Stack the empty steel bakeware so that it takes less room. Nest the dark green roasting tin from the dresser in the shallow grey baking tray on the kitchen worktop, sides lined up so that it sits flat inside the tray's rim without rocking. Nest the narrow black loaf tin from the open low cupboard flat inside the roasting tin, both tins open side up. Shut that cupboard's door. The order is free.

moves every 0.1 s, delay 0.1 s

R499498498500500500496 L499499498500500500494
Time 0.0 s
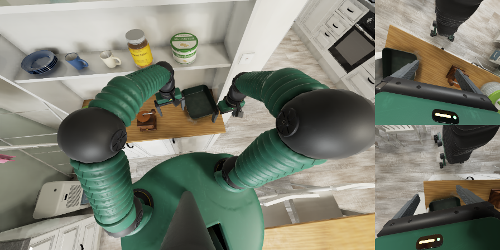C566 R552653327500600500405500469110e546537265 L481649336500600500405500469110e462549266

R498504502500505500500 L492498495501500500500
R496512507501512501496 L481498491502500501494
R494518511501516502500 L472498487503500501500
R493519512501517502495 L470498486503500501493
R493519512502518502500 L471497486503500501500
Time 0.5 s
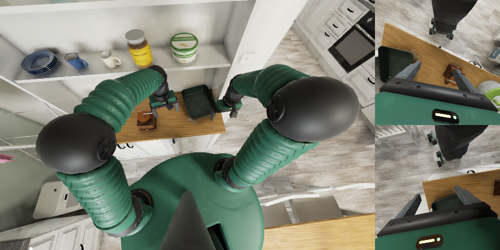C566 R550659331498600500401498487097e545539271 L473649332499600503405500470092e459547262

R494518511502518502496 L472497486502500501494
R495518511502518502500 L471497486502500501500
R495518512502518502496 L472497486503500501494
R494519512502517502500 L472498486503500501500
R494519512502517502496 L471498486502500501494
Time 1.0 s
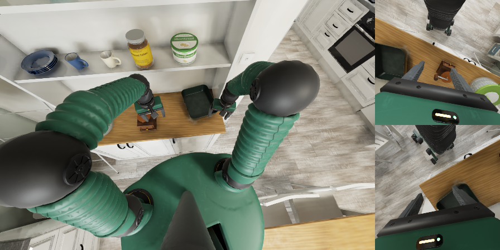C566 R547670338496600503402495520089e543542283 L458648326498600509405500470079e455542252

R494519512501518502500 L471497486502500501500
R494518512501518502496 L471497487502500501493
R494518512502517501500 L472498486503500501500
R495518512502517501496 L472498486503500501494
R495518512502518502500 L471497486502499501500
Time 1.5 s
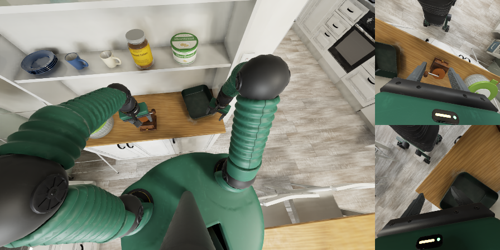C566 R545681345495600507414492551077e540548295 L443647319496599514405501470060e452539244

R494519512502518502496 L472497486502499502494
R495519512502517502500 L472498486503500502500
R495519512502517502495 L472498487503500501494
R495518512502518502500 L472498486502500501500
R495518512502518502496 L472498486502500501493
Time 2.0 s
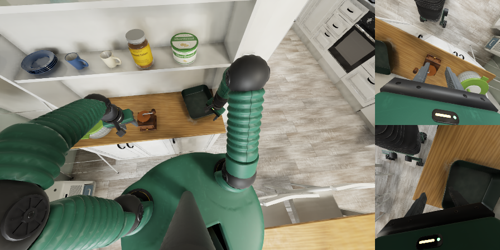C566 R542693353494599511436488576068e538556305 L428647313495598519405501469048e450538237

R495518513502517502500 L471497486503500501500
R495518512501517502496 L471497487503500502494
R495518512502518502500 L472498486503500502500
R495519512502518502500 L472498486
R497514509501513501500 L480498490502500501500
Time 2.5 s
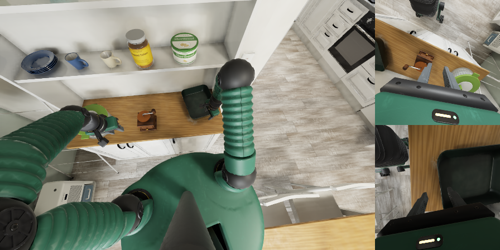C566 R540704360495599515465485592060e536565314 L413646306493597524405500470035e448537232

R498505504501505501500 L491498495
hold
hold
L501499498
hold
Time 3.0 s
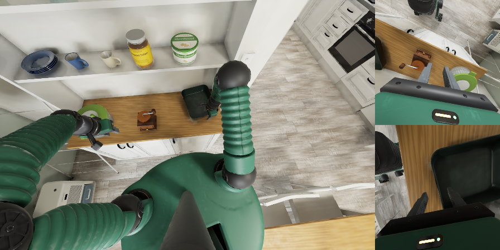C566 R539706362495599516472483595060e535569317 L409646305492597525405500470035e448537231

R500498499
R500497499
hold
hold
R501500499500500500490
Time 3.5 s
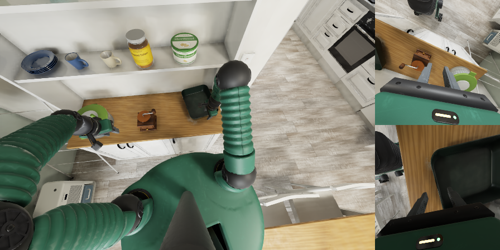C566 R539706361495599516472483595060e536568316 L409646304492597525405500470035e448537231

R499510501
R497522503500499500480
R497528504
R498529505500499500491
R499527504
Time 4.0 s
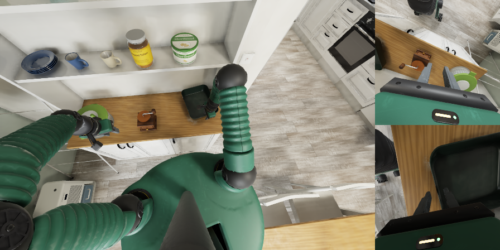C566 R538714363495599515471484594039e537575321 L409646305492597525405500470035e448537231

R499523503
R500513501501500500500
hold
hold
R500498499501500500470
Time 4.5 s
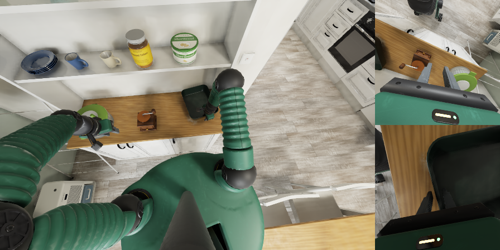C566 R538724365495599516470484594030e539584326 L409646304492597525405500470035e448537231

hold
R500499499500500500500
hold
hold
hold
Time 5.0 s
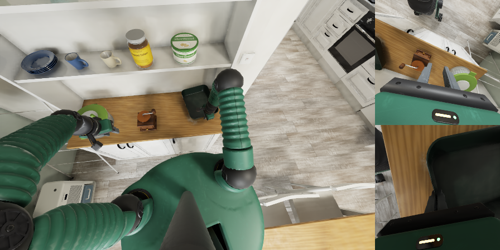C566 R538724365496599515470484594004e538584326 L409646304492597525405500470035e448537231

hold
hold
R500486495
R501473490500500500500
R502461489
R503453486
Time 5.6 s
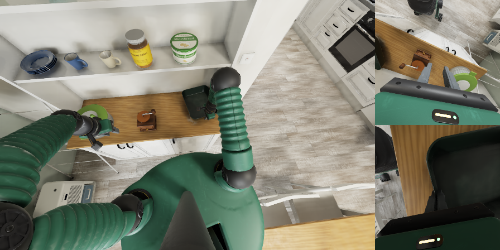C566 R538718360497599511470488595004e534580322 L409646304492597525405500470035e448537230

R506453485505499501500
R507458486504497501500
R507467493503491501500
R506474500503484502500
R506479504504482502500
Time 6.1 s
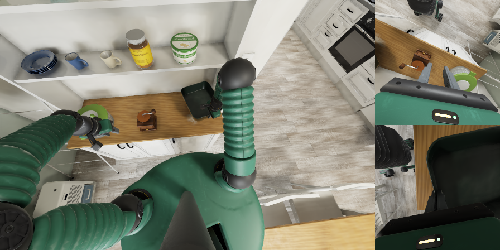C566 R542700355495599511460488591004e535563312 L409646304492597525405500470035e448537231

R506480504505483502500
R506481503504483502500
R506481502504482502500
R505482502504483502500
R505482502504483503500
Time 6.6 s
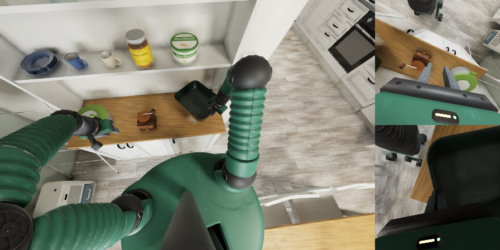C566 R546692356491599508430488571004e541559308 L409646304492597525405500470035e448537230

R506482502503483503500
R506482502503483503500
R506482502503483503500
R505482501503483503500
R505482501502483504500
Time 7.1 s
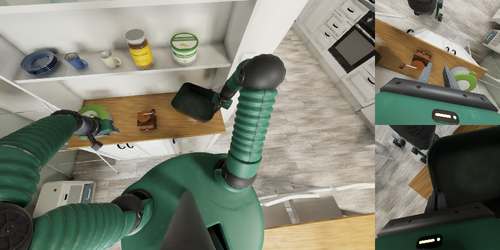C566 R550685357488599505410488542004e547556305 L409646304492597525405500470035e448537230

R506482501502483504500
R506483501502483504500
R505483500502483503500
R506482500501483503500
R506482500501483504500
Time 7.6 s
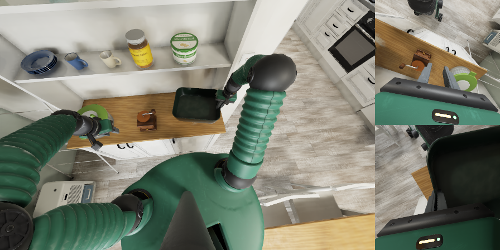C566 R554678358487599501401487509004e551554303 L409646304492597525405500470035e448537230

R506482500501483504500
R506483500500483504500
R506483500500483504500
R506484500500485504500
R503488499500491503500
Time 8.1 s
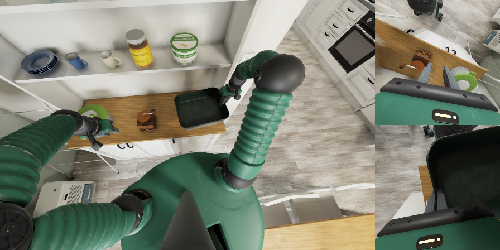C566 R558671359487599496404487474004e554554302 L409646304492597525405500470035e448537231

hold
hold
R497496497498501506500
R498496497498500507500
hold
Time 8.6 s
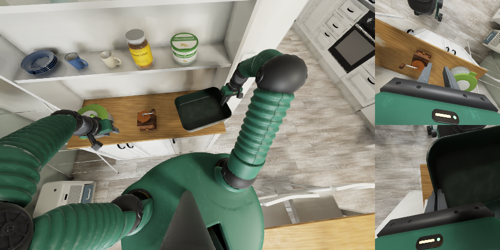C566 R558669360487599496406486470004e555553301 L409646304492597525405500470035e448537231

hold
R498495497498500504500
R498495497498500505500
B500500498
B500500494
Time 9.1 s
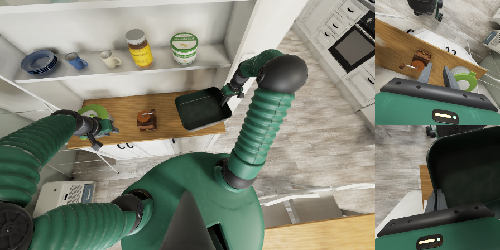C566 R559670360485599495406484469004e556554302 L409646304492597525405500470035e448537231

B500500487
R498495497498500505500 B501501480
B501501473
B501501466
B501501459
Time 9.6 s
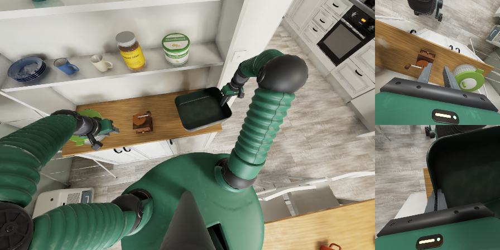C566 R558669360484599495406483470004e556554303 L409646304492597525405500470035e448537230

B501502453
B501502448
R499495497 B501502443
B501502438
B502502433
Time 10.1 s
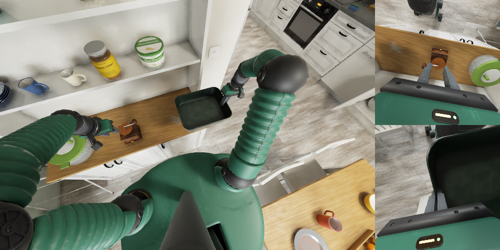C566 R558669360484599495406483470004e555554303 L409646304492597525405500470035e448537229

B502502429
B502503426
B502503423
B502502421
B502502419
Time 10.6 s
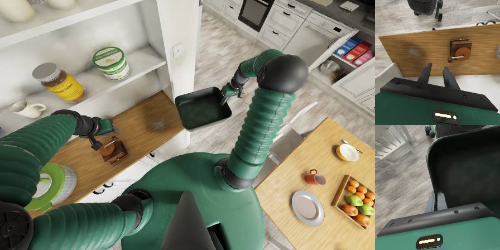C566 R559669360484599495406483470004e554554303 L409646304492597525405500470035e448537229

B502503418
R499496497498500503500 B502503418
B502503418
B502503418
B502502420
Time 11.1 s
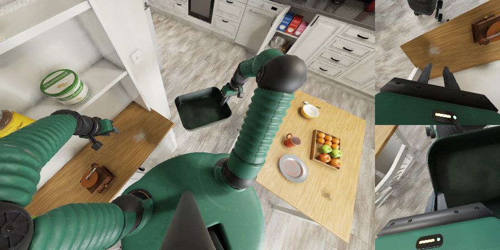C566 R558670360485599494406484470004e553554303 L409646304492597524405500470035e448537229

B502502422
B502502425
B502503428
B502502431
B501502435
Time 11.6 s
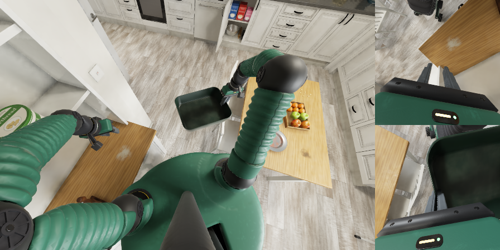C566 R558670360485599494406484470004e554554303 L409646304492597524405499470035e447537229

B501502440
B501502446
B501502451
B501502457
B501501463
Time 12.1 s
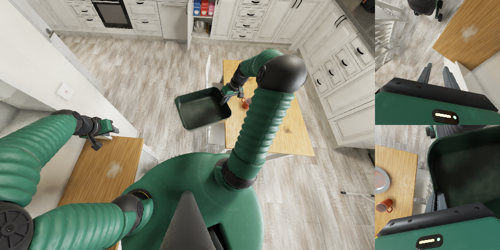C566 R558670360485599494406484470004e554554303 L409646304492597525405499470035e447537230

B501501469
B501501476
B501500483
R497495497499500504500 B500500490
hold
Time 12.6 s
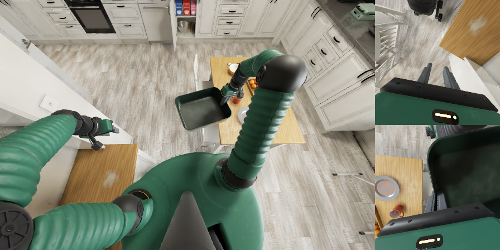C566 R558670360485599494406484470004e556554302 L409646304492597525405500470035e448537231

hold
hold
hold
hold
R499495498499500505500
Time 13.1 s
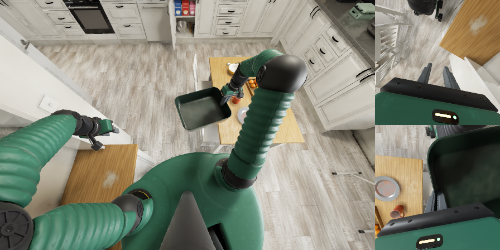C566 R558669360485599495406484470004e556554302 L409646304492597525405500470035e448537231

hold
hold
hold
hold
R499495498
B504500500
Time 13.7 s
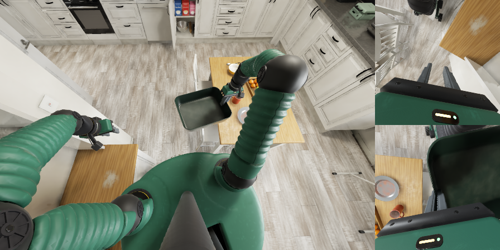C566 R558669360484599495406483469004e556554302 L409646304492597525405500470035e448537231

B509500501
B515500501
B521500501
B526501502
B531501503
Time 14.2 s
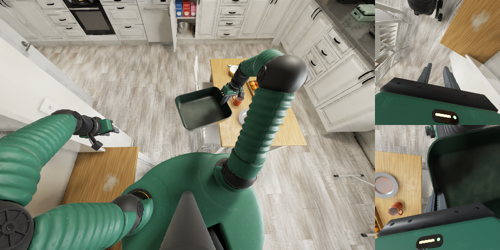C566 R558669361484599495406483469004e556554302 L409646305492596525405500470035e448537231

B537500503
B542500503
B546501503
B550501504
B555501504
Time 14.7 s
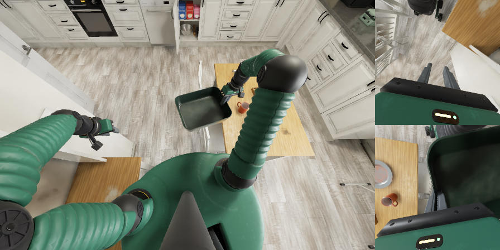C566 R558669360484599495406483469004e557554300 L409646305492596525405500470035e448537229

B559501504
B561501505
B564500505
B567500505
B569501505
